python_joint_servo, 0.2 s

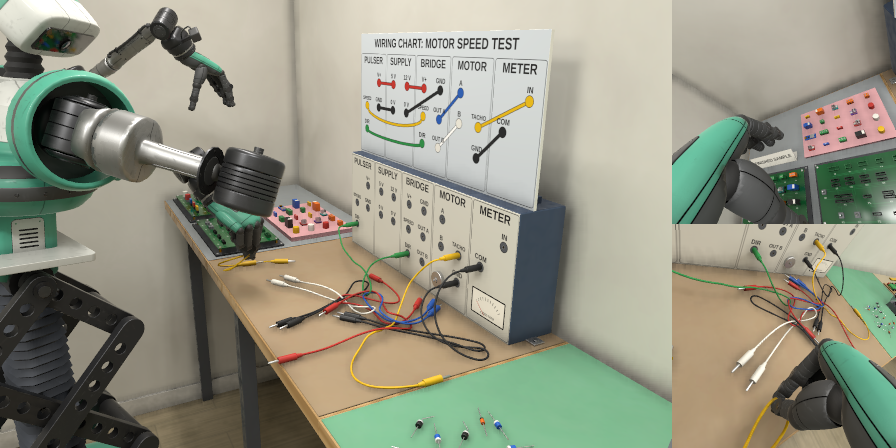R joints 71 62 -88 140 41 -114 147, 353 -232 76, 12 5 -99, 34 -94 -1, 0, tips 14 41 125, 17 50 125, 6 45 63, -10 43 56, -22 42 51. L joints 99 41 -62 108 66 -100 59, 512 113 353, 0 0 -100, -100 0 0, 96, tips 15 12 123, 21 -106 124, 4 -106 125, -13 -107 122, -28 -104 102. Torso joints 252. Base. Camera -320 -1164 510, 67 67 -31, 70 -71 -1
right.servo_j([1.237, 1.076, -1.530, 2.449, 0.716, -1.994, 2.566])
right.gripper.move(0.000)
right.move_thumb(0.014, 0.041, 0.125)
right.move_index(0.017, 0.050, 0.125)
right.move_middle(0.006, 0.045, 0.063)
right.move_ring(-0.010, 0.043, 0.056)
right.move_little(-0.022, 0.042, 0.051)
left.servo_j([1.722, 0.707, -1.085, 1.879, 1.153, -1.751, 1.022])
left.gripper.move(0.096)
left.move_thumb(0.015, 0.012, 0.123)
left.move_index(0.021, -0.106, 0.124)
left.move_middle(0.004, -0.106, 0.125)
left.move_ring(-0.013, -0.107, 0.122)
left.move_little(-0.028, -0.104, 0.102)
torso.move(0.252)
base.move(0.000, 0.000, 0.000)

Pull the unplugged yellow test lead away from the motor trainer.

right.servo_j([1.175, 1.093, -1.545, 2.438, 0.707, -2.010, 2.673])
right.move_thumb(0.017, 0.060, 0.118)
right.move_index(0.020, 0.033, 0.118)
right.move_middle(0.006, 0.044, 0.063)
